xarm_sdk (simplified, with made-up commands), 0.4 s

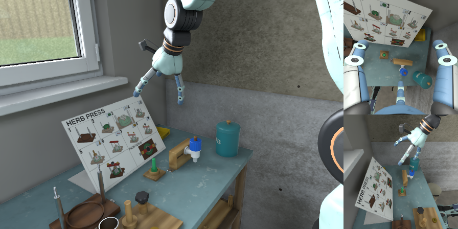R 522 -74 314, 52 -7 -85, -10 -99 2, 142, tips 0 -82 147, 71 41 147, -71 41 147. Base. Camera -52 373 495, 71 -61 -35, -66 -75 -2
arm.set_servo_cartesian([521.7, -74.3, 314.4, 179.0, -31.5, -5.5])
arm.set_gripper_position(850)
arm.move_thumb(0.0, -81.8, 146.7)
arm.move_index(70.7, 40.7, 146.8)
arm.move_middle(-70.7, 40.8, 146.7)
base.move(0.0, 0.0, 0.0)

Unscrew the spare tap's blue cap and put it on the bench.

arm.set_servo_cartesian([521.9, -73.4, 314.4, 179.0, -31.5, -5.5])
base.move(10.1, -30.4, 1.1)
